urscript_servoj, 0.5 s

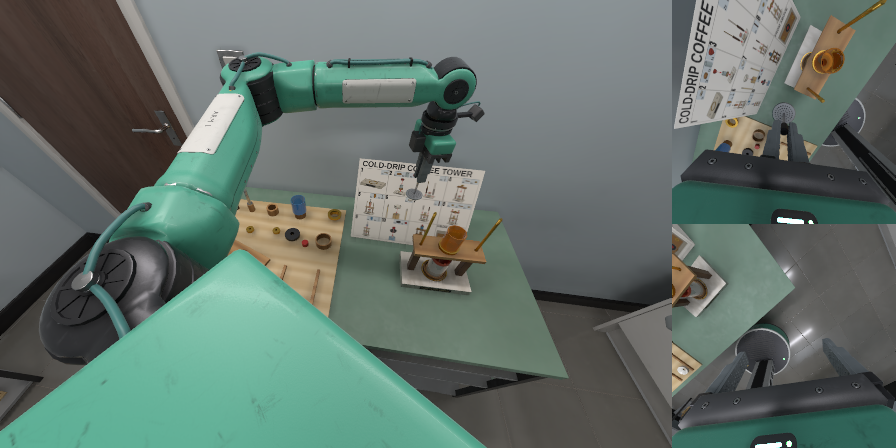R joints 109 64 -95 118 -77 97 -125, 487 -312 1148, 0 0 -100, 0 -100 0, 110. L joints 100 37 -93 93 98 -92 11, 623 176 1110, 0 -1 -100, -71 -71 0, 11. Torso joints 685. Base. Head 38 49. Camera 117 48 1473, 51 41 -76, 62 -78 0
servoj([1.9050, 1.1120, -1.6500, 2.0592, -1.3371, 1.6949, -2.1854]) # right
rq_move(0) # right
servoj([1.7484, 0.6451, -1.6274, 1.6315, 1.7131, -1.6033, 0.1976]) # left
rq_move(230) # left
set_torso([0.685])
set_base([0.000, 0.000, 0.0000])
set_head([0.6682, 0.8541])

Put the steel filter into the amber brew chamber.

servoj([1.9040, 1.1115, -1.6504, 2.0602, -1.3379, 1.6933, -2.1842]) # right
servoj([1.7580, 0.4243, -1.6313, 1.5062, 1.7365, -1.5869, 0.2903]) # left
rq_move(238) # left
set_torso([0.686])
set_base([0.000, 0.000, -0.0002])
